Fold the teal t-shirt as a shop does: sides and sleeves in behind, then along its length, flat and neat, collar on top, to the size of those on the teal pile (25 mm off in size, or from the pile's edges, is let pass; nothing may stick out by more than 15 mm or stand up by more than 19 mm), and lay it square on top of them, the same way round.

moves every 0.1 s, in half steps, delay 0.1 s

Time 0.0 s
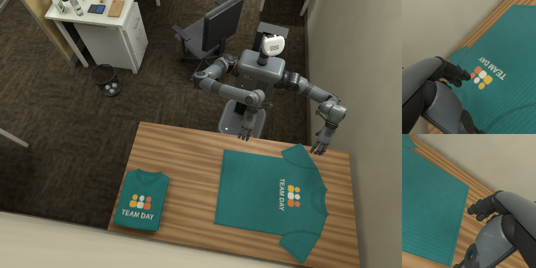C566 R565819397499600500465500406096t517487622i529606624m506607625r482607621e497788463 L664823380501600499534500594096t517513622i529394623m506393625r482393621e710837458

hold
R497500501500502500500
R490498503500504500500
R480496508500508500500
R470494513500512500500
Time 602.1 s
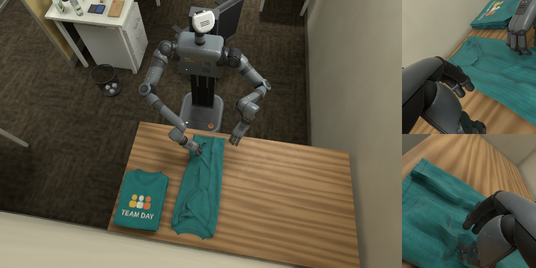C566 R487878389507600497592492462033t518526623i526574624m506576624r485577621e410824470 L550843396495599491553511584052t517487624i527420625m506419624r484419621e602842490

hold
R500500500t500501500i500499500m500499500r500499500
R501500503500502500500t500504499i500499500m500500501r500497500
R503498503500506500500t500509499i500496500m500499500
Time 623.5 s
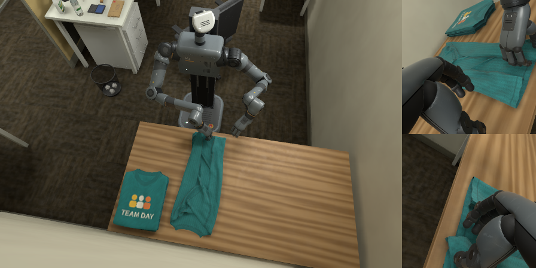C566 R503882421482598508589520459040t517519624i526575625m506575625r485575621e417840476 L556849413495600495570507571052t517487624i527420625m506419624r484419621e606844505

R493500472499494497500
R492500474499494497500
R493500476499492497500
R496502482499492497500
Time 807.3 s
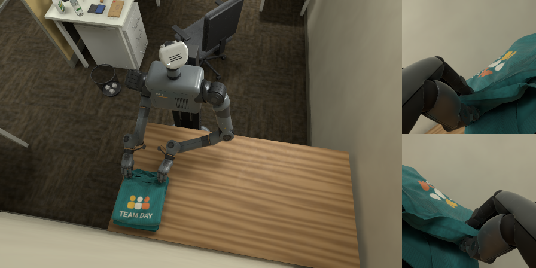C566 R385871344497576435493435424002t517539623i524557625m506558626r487550622e410832474 L436870335481576438520565573004t517466624i524446626m506446625r487451621e535831399

hold
R499502502 Lt505464483
Li498523489
hold
hold
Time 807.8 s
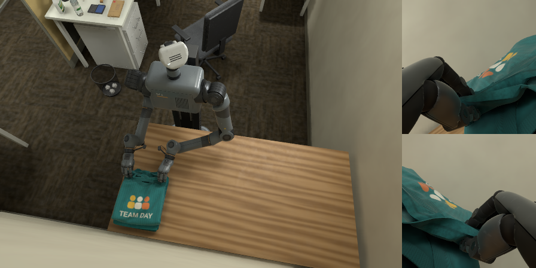C566 R385871344497575434494434426002t517539623i524557625m506558626r487550622e414832474 L436871335481575437520566572004t517466624i524446626m506446626r487451621e535831399

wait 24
R500500500t504529486i498480491m500488494r500500499 Lt504465484i498522490m500512494r500503498
R500498500t502513494i499493496m500498497r499509501 L502498501t502481493i499507497m500500498r499492501
R500496500t500487501i501514500m500514499r498520501 L502496501499500502500t500507499i501485500m500485500r498477502
R500496500t500472501i502521500m500520499r497529500 L500496500t500522500i502475499m500475499r498474501
Rt500470501i502521500m500518500r498520499 L500496500t500526500i502478499m500477499r498475499
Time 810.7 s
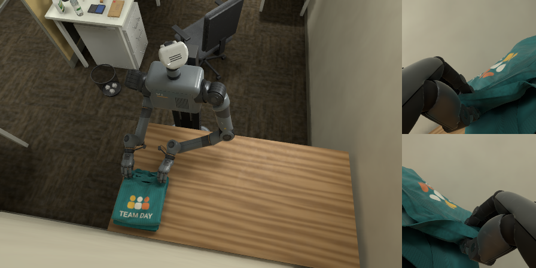C566 R385871344497575434494434425014t517534623i525563625m506566624r486563622e413832474 L436870335480575436519567572014t517468623i525438626m506436626r486436623e536831399

R500496500t500478500i501515499m500513500 L500494500t500519500i502483499r499487498
R500500500t500482499i501507499m500506500r499506499 Lt500508499i501493499
R498500499t499485499m500502500 L498498499m500499500
R498500499t499486499 L498496499
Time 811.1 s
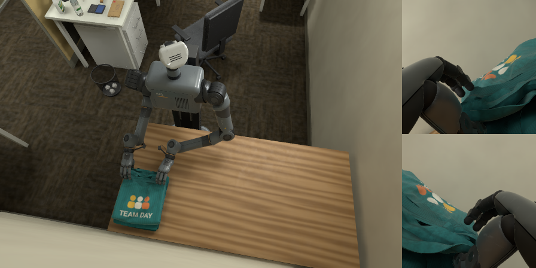C566 R385870344497575434494434426051t518515623i527582624m506582625r484581621e412832475 L436869335480574436519567572056t517490623i527418625m506417625r484418621e536831399

R500500500t499488500 L498494499t500500501
R500500500i500499500 L500496500t500499501
R500500500 L500496500
R500500500t499492500 L501496498
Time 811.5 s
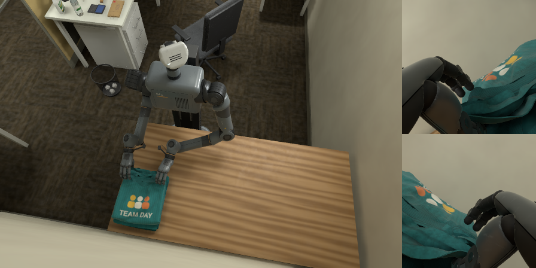C566 R385869344497575434494434425056t517510623i527582624m506582625r484582621e411832475 L436868335480574436519567572056t517490624i527418624m506418625r484418621e536831399

R499500502 L501496498t500499500
R499500502t499494500 L500496500
R500500500498500499500 L500496500
R500498500t498495500 L500496500
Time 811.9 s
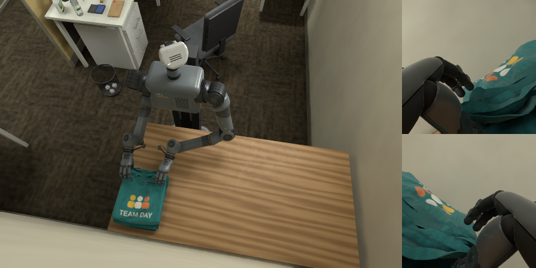C566 R385868344497575434494434426058t517508623i527582624m506582625r484582621e410831475 L436868335480574436519567572055t517489624i527418624m506418625r484418621e536831399

R500498500t498496500 L498496499
R500498500t499498500 L498496499
R498498499 L500496500498498499500
Rt499500500
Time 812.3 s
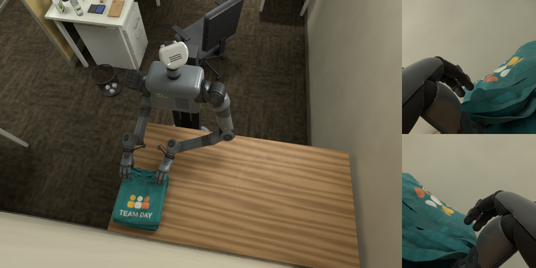C566 R386867344497574433493433426058t516507623i527582624m506582625r484582621e411831475 L436867335480574436519567572055t517489624i527418624m506418625r484418621e536831399

L500500500500500500500
Rt500501501 L500500500
Rt500502501
R500500500
Rt500502500
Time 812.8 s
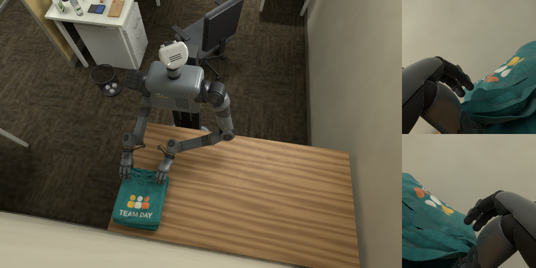C566 R385867344497574433493433426057t516509624i527582624m506582625r484582621e410831475 L436867335480574436519567572055t517489624i527418624m506418625r484418621e536831400

hold
Rt501502499
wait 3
R501500503 L499500502
R502500507 L500500506
R502500511 L502498513
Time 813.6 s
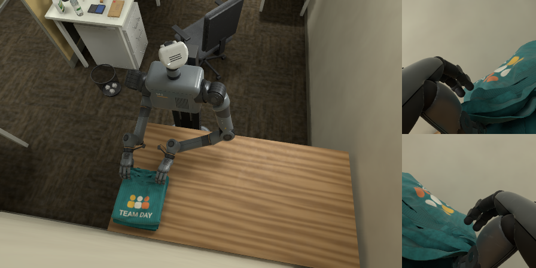C566 R385867344497574433493433426054t517512623i527582624m506582625r484582621e411831475 L436867335481574436519567572055t517489624i527418624m506418625r484418621e536831400

R502498518 L504498518
R503498522502500501500 L507498524502502501500
R503498527504498501500 L506498525e513498505
R503496527 L506496525503502499500e511498504
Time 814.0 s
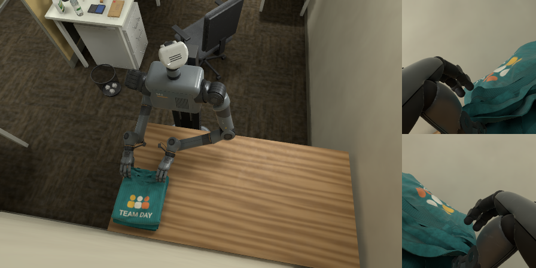C566 R386867348497575434493434426054t517512623i527582624m506582625r484582621e412830478 L437866339480574436519567572055t517489624i527418624m506418625r484418621e537831401

R502496524504498499500 L507496524505502498500e512498508
R501492522506498500500 L507494522505502498500e512498508
R499492521508498501500 L508490520507502498500
R498484518510496501500 L509486518510502495500
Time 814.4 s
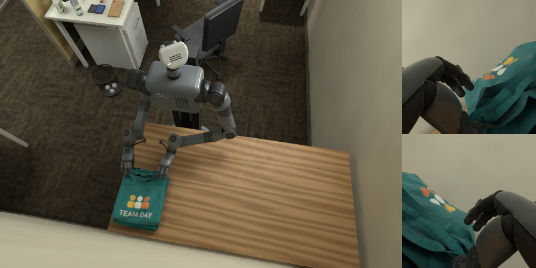C566 R387866353498577436495436423054t517512623i527582624m506582625r484582621e408827484 L438865344480577439521564574055t517489624i527418624m506418625r484418621e540830403

R496478518515496501500 L509478516513504492500
R494470517517496500500 L509472512517504493500
R493466514521496501500 L509468510520504492500
R493466508523496502500 L510468508520504492500
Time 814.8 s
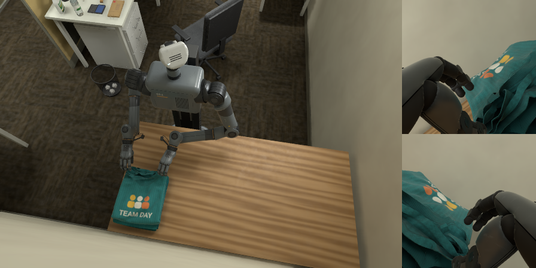C566 R386862357499583444497444417054t517512623i527582624m506582625r484582621e383818490 L440861348482583447526556579055t517489624i527418624m506418625r484418621e544830404

R492466506523496502500 L511466504520504492500
R491462501521496501500 L512462496518504491500
R490460499521494501500 L511460493518504491500
R490458492519494500500 L510460491518504491500e497492473
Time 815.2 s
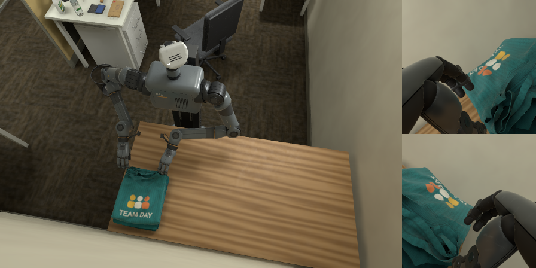C566 R385854359500591458500458409054t517512623i527582624m506582625r484582621e353798481 L442854349485591461531542585055t517489624i527418624m506418625r484418621e545829404

R488456487518496502500 L507458486517504493500e494490468
R486452485520496503500 L507456479517504493500
R486450480521496501500 L508454477520504492500
R485448478521496501500 L507450473520504492500
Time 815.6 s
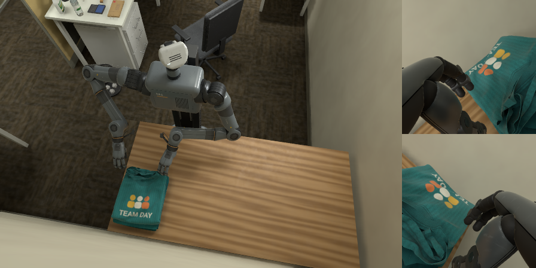C566 R382845358501596473504473404054t517512623i527582624m506582625r484582621e339776468 L444845347489596474536528589055t517489624i527418624m506418625r484418621e544827398

R482444472521496501500 L507446468518506491500
R481444470521496501500 L508446467518506491500
R484444467518494502500 L506448464518504491500
R489450471516494502500 L506454466516504491500
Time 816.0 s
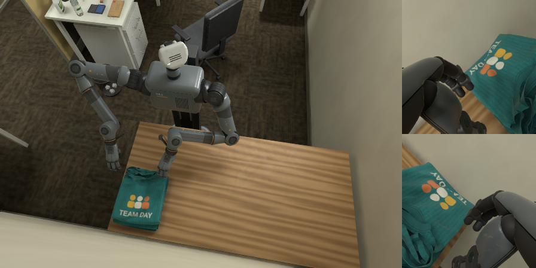C566 R378834353501599488507488401054t517512623i527582624m506582625r484582621e337750454 L446834341495599489541512591055t517489624i527418624m506418625r484418621e539824389

R487460476515498501500 L504462472513504494500e479480458
R489470483511498500500 L501472479508502496500
R495482490 L500482487505502498500
R498490495502500501500 L501490496
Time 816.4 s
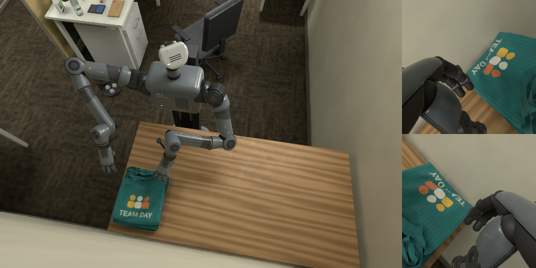C566 R376826348500600499511499401054t517512623i527582624m506582625r484582621e338743449 L447826335499600499543502590055t517489624i527418624m506418625r484418621e534821380

hold
hold
hold
hold
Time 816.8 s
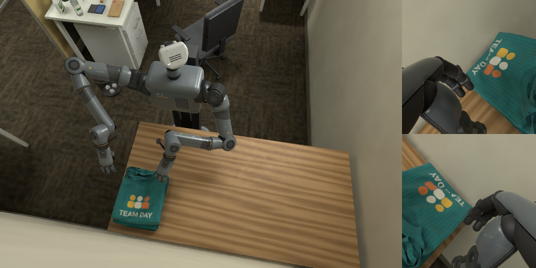C566 R375824347500600500511500401054t517512623i527582624m506582625r484582621e339742448 L447824335500600500544500590055t517489624i527418624m506418625r484418621e534820380

hold
L499500497
hold
hold
L500500500
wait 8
R494500500500502500500
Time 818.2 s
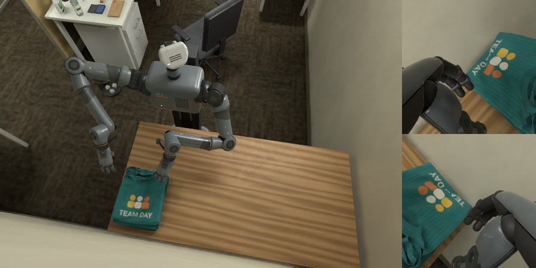C566 R375824347500600500511500401054t517512623i527582624m506582625r484582621e339742448 L447824334500600500544500590055t517489624i527418624m506418625r484418621e534820379

R482502502499506502500
R471504505499510502500
R463508508497512503500e489546530
R460512511497516503500e489562536
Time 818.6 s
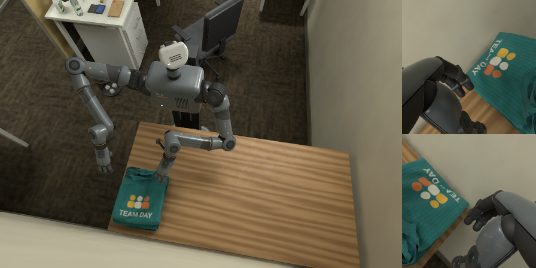C566 R371825347498600499505499400054t517512623i527582624m506582625r484582621e338745450 L447824334499600500544500590055t517489624i527418624m506418625r484418621e534820379

R464518511499516502500e491576533
R473528512503516499500e494592530
R488534509503516497500e501604522
R504542508503514497500e507610515
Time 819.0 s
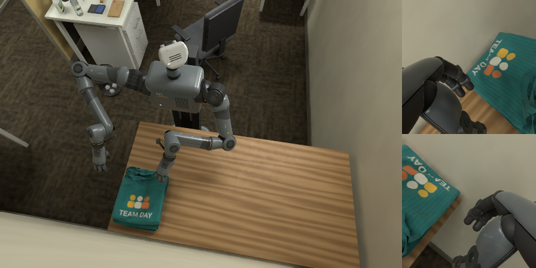C566 R363830350498600499493499400054t517512623i527582624m506582625r484582621e336762458 L447824334500600500544500590055t517489624i527418624m506418625r484418621e534820380

R522542504504510495500e516614503 L500500500
R541540498505506493500e522610491
R556536492506502494500e526602480
R563530490506498494500e531592473
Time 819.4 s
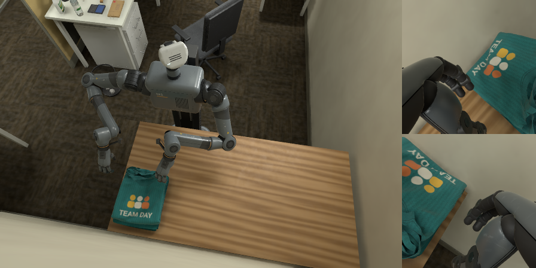C566 R370838350503600502486502401054t517512623i527582624m506582625r484582621e339786459 L447824334500600500544500590055t517489624i527418624m506418625r484418621e534820380

R563522489505496493500e532580471
R559514489504496495500e529564472
R550508490501496496500e526546475
R538506494501496496500e519532483
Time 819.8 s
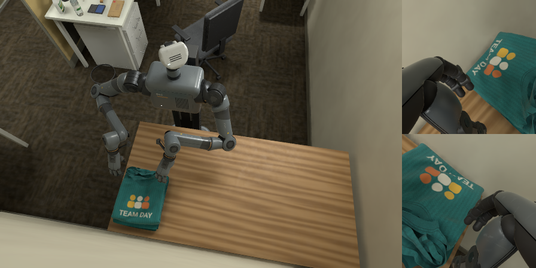C566 R383843348506600506489506401054t517512623i527582624m506582625r484582621e345803453 L447824334500600500544500590055t517489624i527418624m506418625r484418621e534820380

R520502498e510516491
R506500500
hold
hold
R502508501
